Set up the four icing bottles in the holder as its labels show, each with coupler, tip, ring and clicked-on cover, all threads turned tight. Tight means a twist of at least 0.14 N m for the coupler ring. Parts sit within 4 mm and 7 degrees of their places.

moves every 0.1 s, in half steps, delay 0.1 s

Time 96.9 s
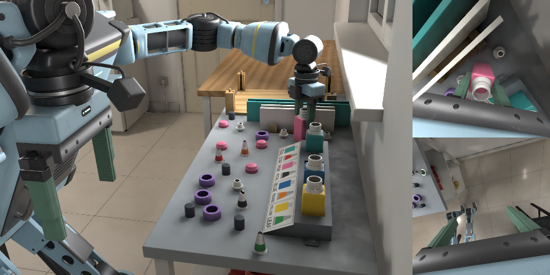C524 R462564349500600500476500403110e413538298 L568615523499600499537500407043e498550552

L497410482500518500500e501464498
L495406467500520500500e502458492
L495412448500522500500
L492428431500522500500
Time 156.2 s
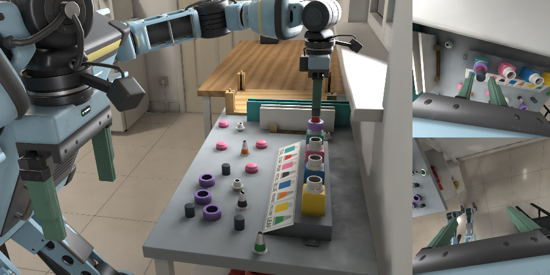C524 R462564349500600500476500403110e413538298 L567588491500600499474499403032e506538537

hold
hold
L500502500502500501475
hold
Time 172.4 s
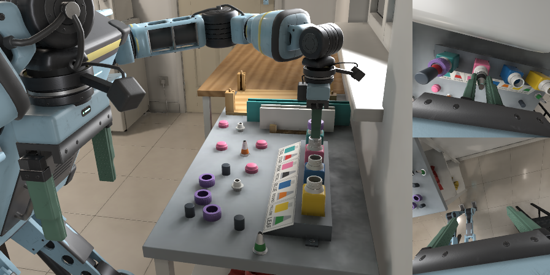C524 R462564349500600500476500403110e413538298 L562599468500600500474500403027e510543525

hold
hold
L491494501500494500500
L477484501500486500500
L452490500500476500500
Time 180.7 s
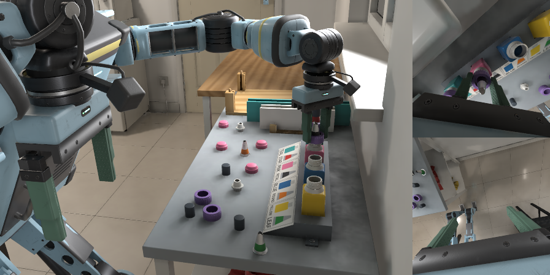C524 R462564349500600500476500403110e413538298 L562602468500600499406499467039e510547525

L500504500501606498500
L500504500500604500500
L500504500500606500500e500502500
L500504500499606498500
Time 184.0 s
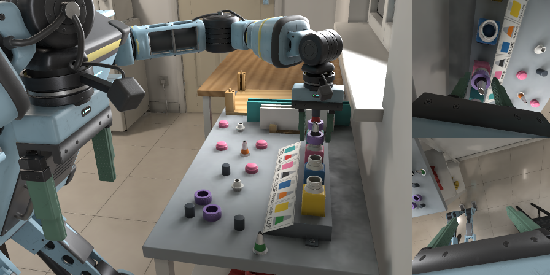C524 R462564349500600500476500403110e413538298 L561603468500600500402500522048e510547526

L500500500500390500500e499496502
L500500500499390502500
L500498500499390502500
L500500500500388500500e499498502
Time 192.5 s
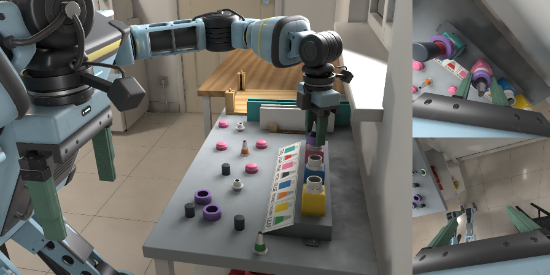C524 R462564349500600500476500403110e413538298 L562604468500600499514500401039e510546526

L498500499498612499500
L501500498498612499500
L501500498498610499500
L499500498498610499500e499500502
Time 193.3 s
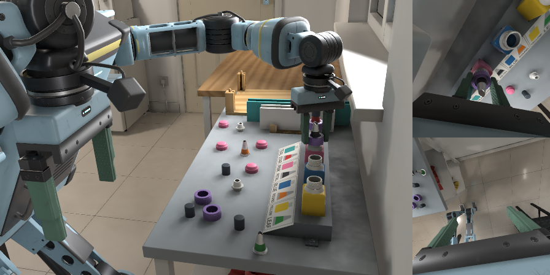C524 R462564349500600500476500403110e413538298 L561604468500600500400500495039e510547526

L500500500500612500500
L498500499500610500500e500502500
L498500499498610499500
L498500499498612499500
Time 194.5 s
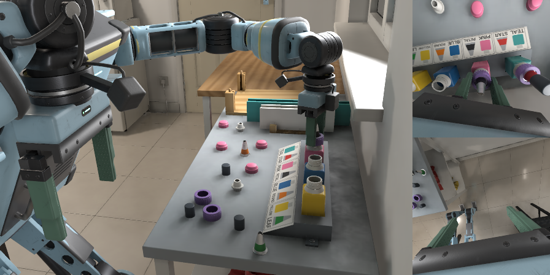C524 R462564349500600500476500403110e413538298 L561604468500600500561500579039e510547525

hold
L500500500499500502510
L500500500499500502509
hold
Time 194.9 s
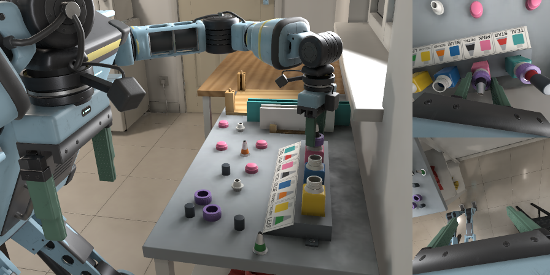C524 R462564349500600500476500403110e413538298 L561604468500600500561500579048e510547525

hold
L500500500500474500500
L500500500500430500500
L500500500500402500500e499498502
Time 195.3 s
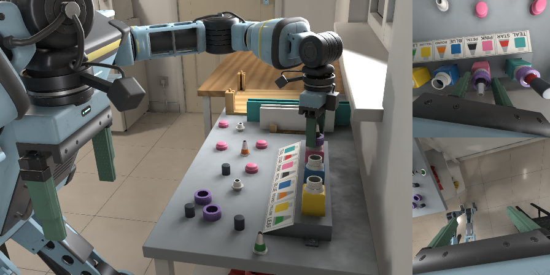C524 R462564349500600500476500403110e413538298 L561604468499600500549500587048e510548525

L500500500500392500500
L500500500500388500500
L500502500499388502500e500496500
L502500501499390502500
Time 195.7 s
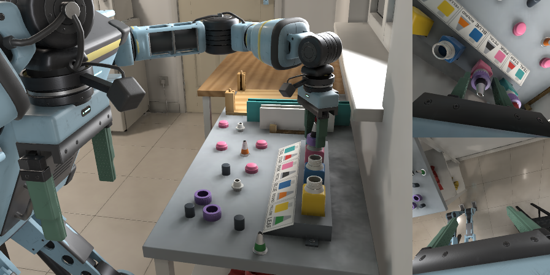C524 R462564349500600500476500403110e413538298 L561604468500600499470500595048e510548526

L500498500502390501500
L498500499501390502500e501498498
L500500500499390502500
L502500501500390500500
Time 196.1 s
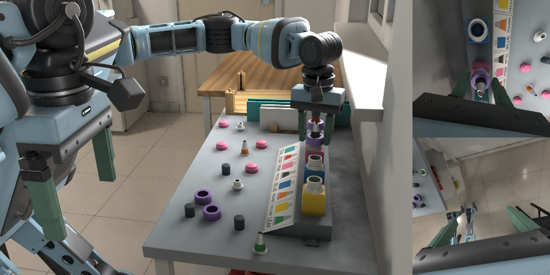C524 R462564349500600500476500403110e413538298 L561604468499600500409500542048e510547525

L500500500500388500500e499496502
L500500500499388502500
L500500500499390502500
L500500500501390502500e501496496
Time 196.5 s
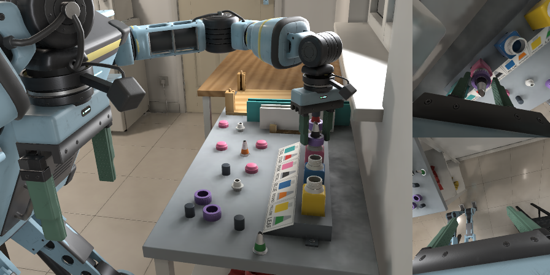C524 R462564349500600500476500403110e413538298 L561604468500600499408499460048e510547526

L500500500501390502500
L500500500500390500500
L500500500500390500500e499498502
L500500500500390500500
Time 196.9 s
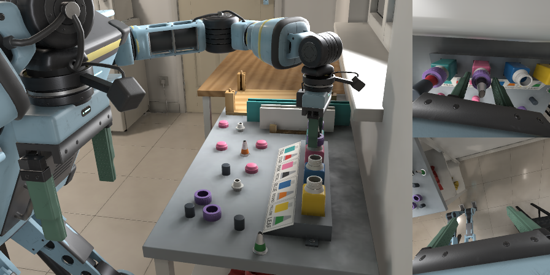C524 R462564349500600500476500403110e413538298 L561604468500600499468499405048e510547526

L500500500499390502500
L500500500499388502500e500494500
L500500500501390502500
L500500500502416501500
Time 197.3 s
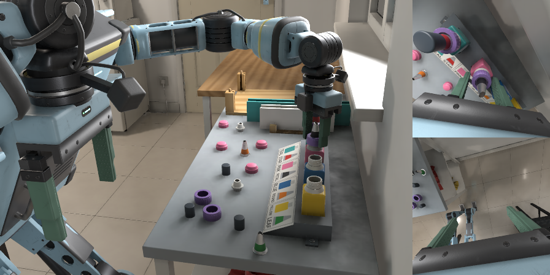C524 R462564349500600500476500403110e413538298 L562604468500600499549500413048e510546526

L500500500500458500500
hold
hold
L500500500500502500485
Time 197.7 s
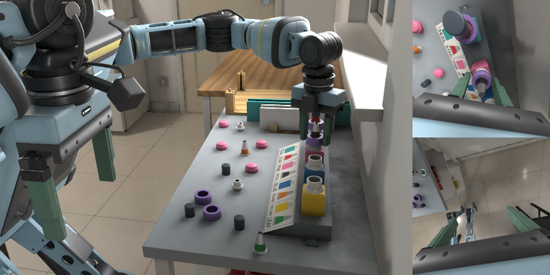C524 R462564349500600500476500403110e413538298 L561604468500600500572500430048e510546525

hold
L500500500500500500500
hold
L500500500500524500500
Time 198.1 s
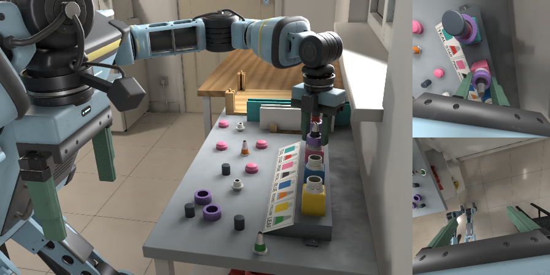C524 R462564349500600500476500403110e413538298 L561604468500600500572500430038e510546525

L500500500500570500493
L500502500500600500500e501498498
L498502499498608499504
L498502499499610498500
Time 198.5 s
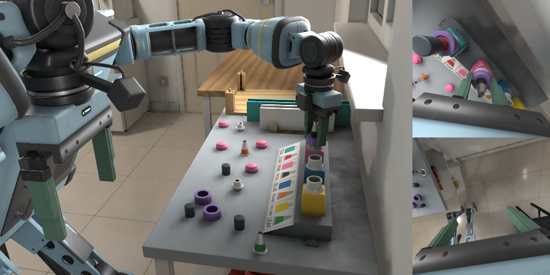C524 R462564349500600500476500403110e413538298 L562604468499600500525500403038e511546525

L498502499498612499500e499502502
L500502500500612500500
L501502498500610500500
L499502498498610499500e499500502
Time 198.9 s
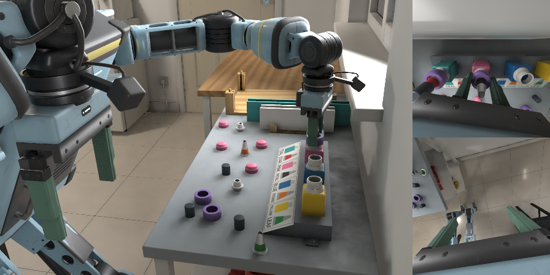C524 R462564349500600500476500403110e413538298 L561604468500600500444500417038e510546525

L499502498498610499500
L498502499498610499500
L498502499498610501500
L498502499499612502500e501500498
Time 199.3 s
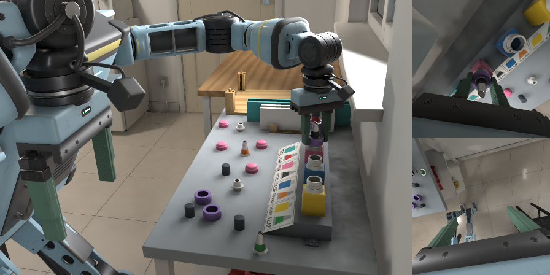C524 R462564349500600500476500403110e413538298 L562604468500600500401500485038e510547526

L498502499500612500500
L498502499500610500500
L498502499500610500500e500500500
L500502500500610500500
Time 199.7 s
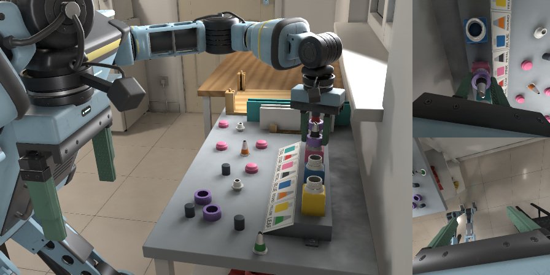C524 R462564349500600500476500403110e413538298 L561604468500600500423500563038e510548525

L500502500498612501500
L498502499498612501500e499500502
L498502499498610499500
L500502500498602499500
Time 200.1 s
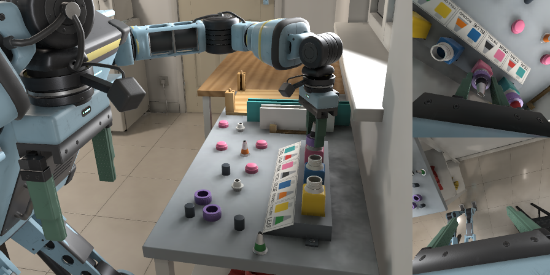C524 R462564349500600500476500403110e413538298 L561604468500600500495500600038e510547525

L500502500500592500500
L500502500500568500500
L501500498498534499490
L499500498498510499490
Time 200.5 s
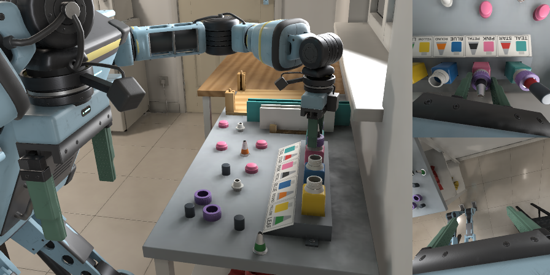C524 R462564349500600500476500403110e413538298 L561605468499600501550500587040e511548525

L499500498498502499490
hold
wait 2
L499500498500502500510
L499500498500502500509e500492500
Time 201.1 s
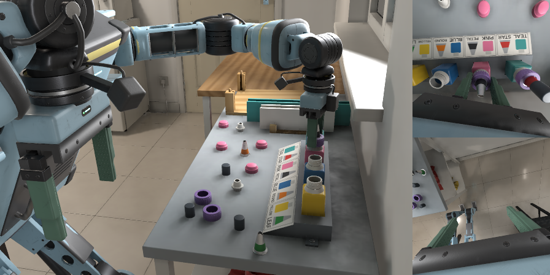C524 R462564349500600500476500403110e413538298 L561605468500600500551500586039e510548525

hold
hold
L501488502498488499500
L499470502498470499500
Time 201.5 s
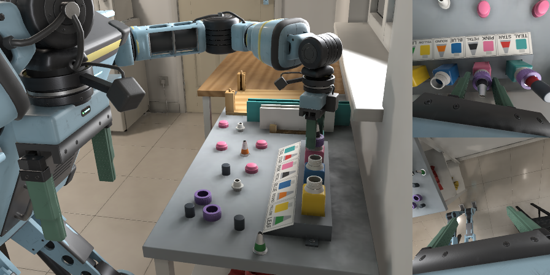C524 R462564349500600500476500403110e413538297 L561604468500600500551500586048e511547525

L489454503499450502500
L469448507501432502500
L448462511502420501500e487478536
L433492513500416500500e481488549
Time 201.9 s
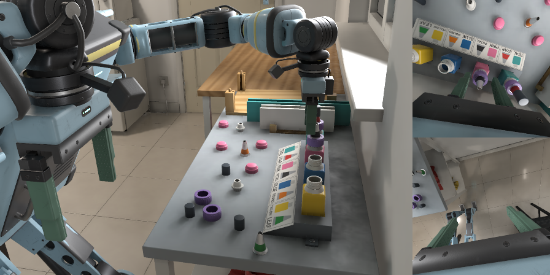C524 R462564349500600500476500403110e413538298 L557595469500600500511500599048e510544528

L426518515499416502500e477502554
L426534515499416502500
L429542514501416502500
L431544514501416502500
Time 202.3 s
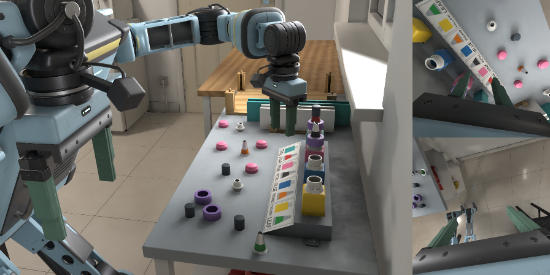C524 R462564349500600500476500403110e413538298 L541599472500600499450501587048e505544539

L433544515499416502500e481514534
L433544515499416502500
L433544513499416502488
L433544513499416502500
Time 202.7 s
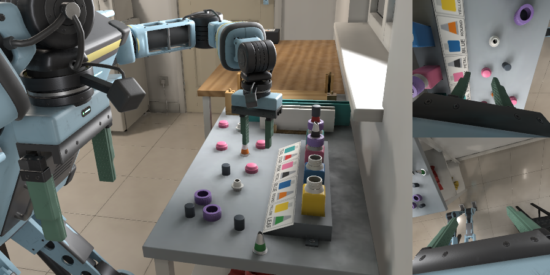C524 R462564349500600500476500403110e413538298 L526609475500600499409500540047e501548547

L433544513501418502500
L435542514501420502500e483518520
L446536511500434500500e487512517
L464524508500454500500
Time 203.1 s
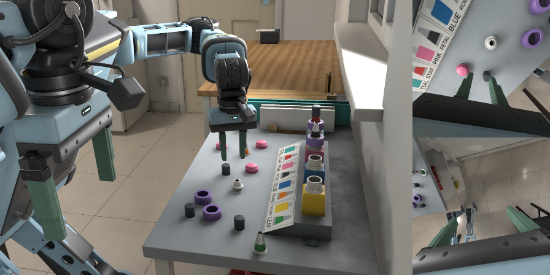C524 R462563349501600500476500403110e413538298 L512618478500600500402500482036e497552552

L480514504499474502500
L493504502500490500500
hold
hold
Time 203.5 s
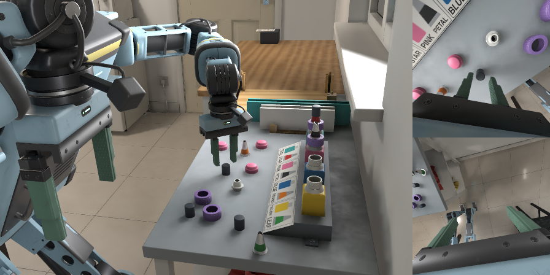C524 R462564349500600500476500403110e413538298 L508621479500600499406500465036e495554554

hold
L502512499
L502524499
L502528501
L500524500
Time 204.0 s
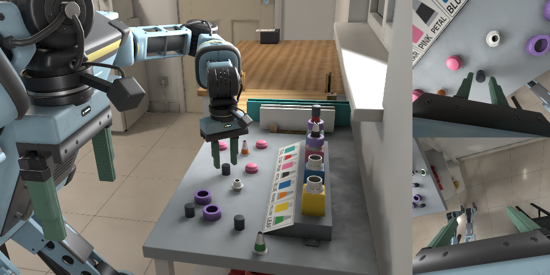C524 R462564349500600500476500403110e413538298 L508623479500600500406500466036e496555554

L500518500
L500512500
hold
hold
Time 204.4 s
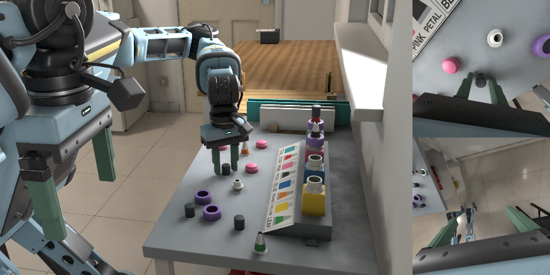C524 R462564349500600500476500403110e413538298 L508627479500600499406500466036e496557553

L500500500500500500477
hold
hold
hold
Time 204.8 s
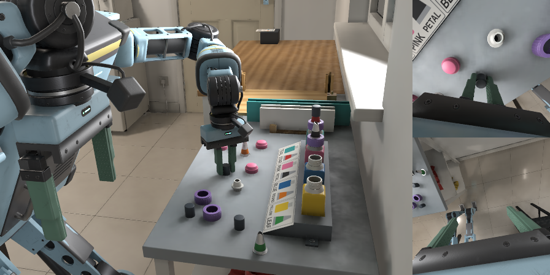C524 R462564349500600500476500403110e413538298 L508627479500600499406500466021e496557553

L502496499500498500500
L507478498500490500500
L516458496500482500500
L538442493499474502500
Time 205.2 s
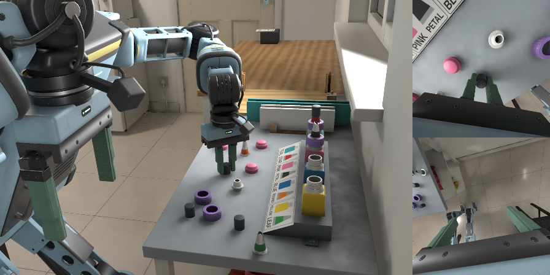C524 R462564349500600500476500403110e413538298 L509625479500600499407500463021e496557553

L560436489499466502500e517466480
L569436486502464501500
L572438484502464501500
L574440485500464500500
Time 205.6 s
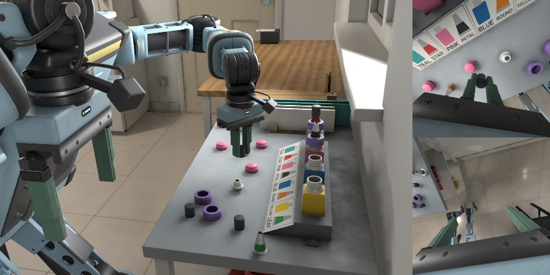C524 R462564349500600500476500403110e413539298 L520612477499600500419499442021e499550550

L576440485500464500500
L576442485501464498500
L576442485501462498500
L576444484500462500500e520468454
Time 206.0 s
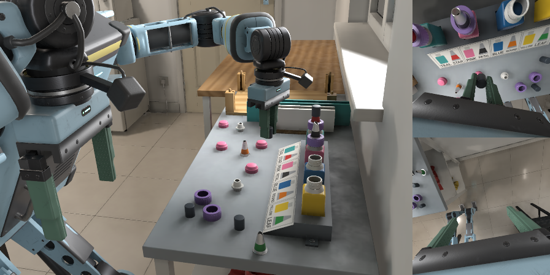C524 R462564349500600500476500403110e413539298 L537599473499600500438499422021e503546542

L578448484500464500500
L578458484501466498500
L576472485501468498500
L554492489501474498500
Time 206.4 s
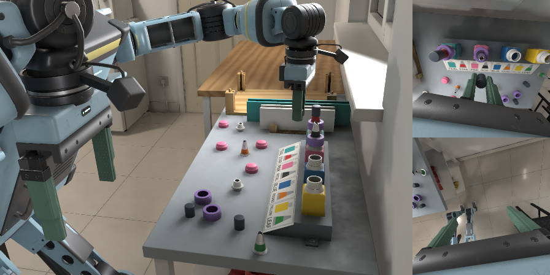C524 R462564349500600500476500403110e413538298 L554588470499600500462499408021e508540531

L529512494501484498500
L511514499
L504506501500498500500
hold
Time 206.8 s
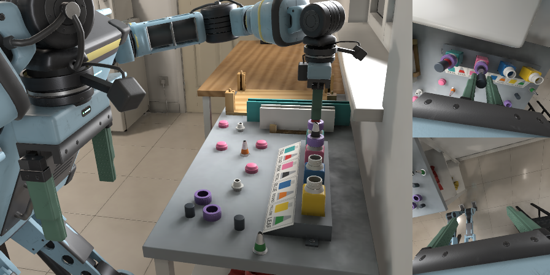C524 R462564349500600500476500403110e413538298 L562588468500600500474500403021e510540525

hold
L501508498
L501518498
L501524498
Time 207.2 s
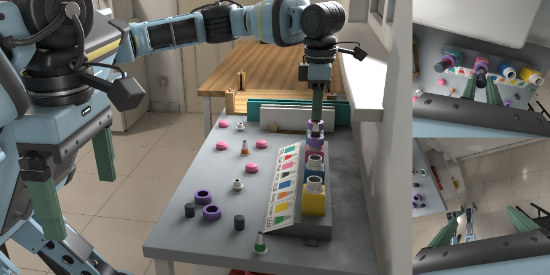C524 R462564349500600500476500403110e413538298 L562589468500600500475500403021e510541525

L500526500
L500522500
L500514500498500499511
hold
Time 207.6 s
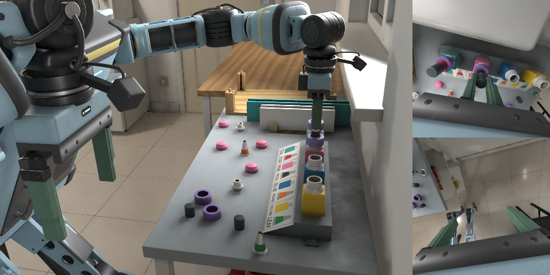C524 R462564349500600500476500403110e413538298 L562594468499600500475500403021e510543525

L500498500500500500500
L500486500
L500476500
L499470502
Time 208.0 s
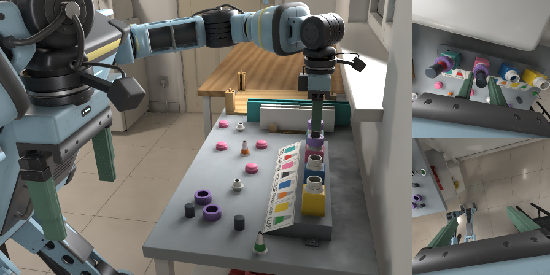C524 R462564349500600500476500403110e413538298 L562593468500600499475499403032e510543525

L500472500e498482499
L500484500e498482499
L500494500e501496498
Le500502500
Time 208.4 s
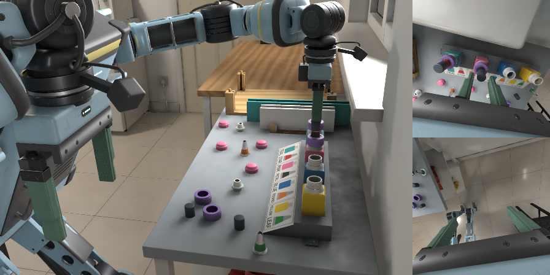C524 R462564349500600500476500403110e413538298 L562588468500600499475499403032e510540525

hold
hold
L500502500500500500475
hold
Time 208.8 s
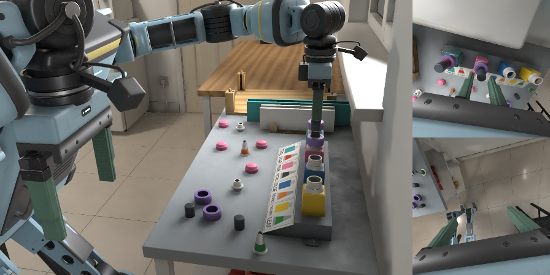C524 R462564349500600500476500403110e413538298 L562588468500600499475499403032e510540525

L500500500
hold
hold
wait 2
L500506500
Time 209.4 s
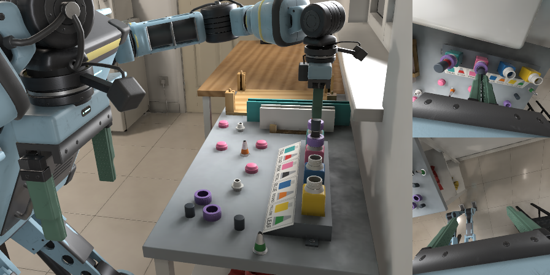C524 R462564349500600500476500403110e413538298 L562588468500600499475499403004e510540525

L500512500
L500516500
L500518500
L500524500
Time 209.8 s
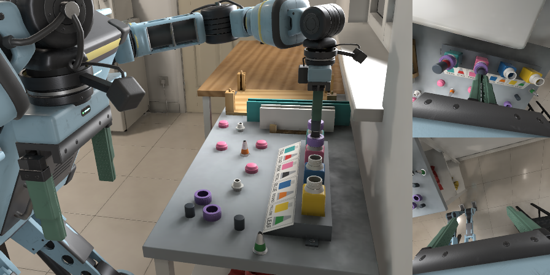C524 R462564349501600500476500403110e413538298 L562589468500600499475499403004e510541525

L500530500
L500536500
L498540499
hold
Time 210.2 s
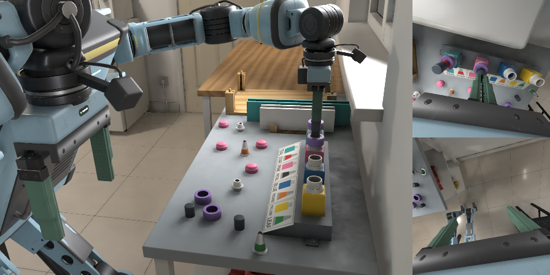C524 R462564349501600500476500403110e413538298 L562590468501600499475499403004e510541525

hold
L500518500
L497498503
L491486516
L483482537500500500532
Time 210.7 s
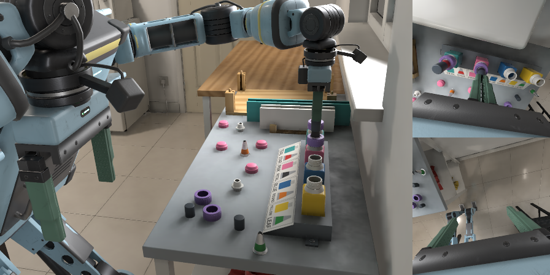C524 R462564349500600500476500403110e413538297 L562590468500600500474500403004e510541525

L470498564e476494566
L459524586
L454538595
L454542595
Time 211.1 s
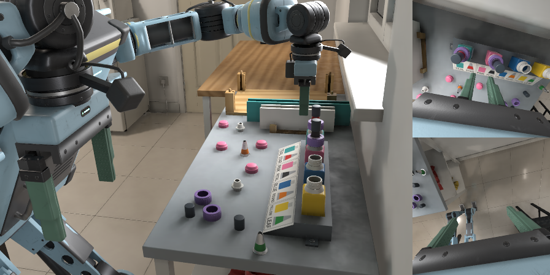C524 R462564349500600500476500403110e413538298 L555590481500600500475500403034e505541539

L455542593
L455544593
L455544591
L455544593
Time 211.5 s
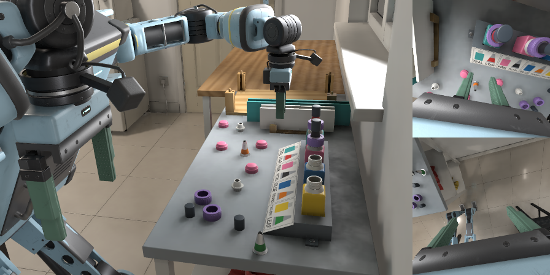C524 R462564349501600500476500403110e413538298 L545599502500600500474500403036e492546558

L457544593
L455544593
L455544591
L455544591
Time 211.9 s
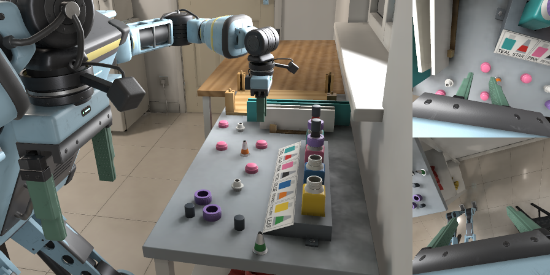C524 R462564349500600500476500403110e413538298 L535609522500600500475500403036e476550572

L457542592
L459540586
L467532565
L479520542
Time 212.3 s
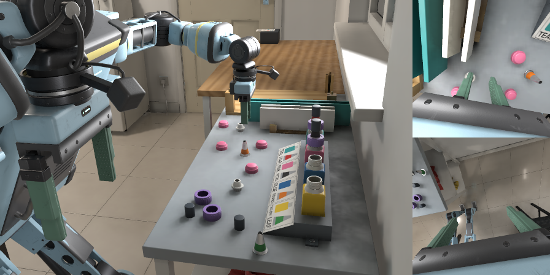C524 R462564349500600500476500403110e413538298 L526618542500600499474499403036e460550580

L492508519
L498502506
hold
hold
L501512498
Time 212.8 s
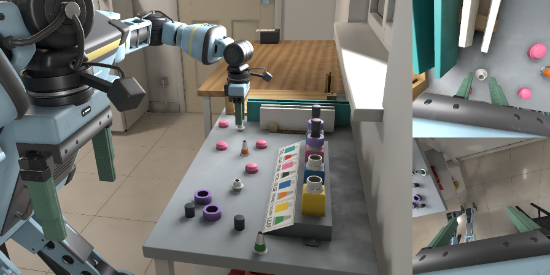C524 R462564349500600500476500403110e413538297 L523621547500600500474500403036e456550581

L501522498
L500522500
L502514501
hold
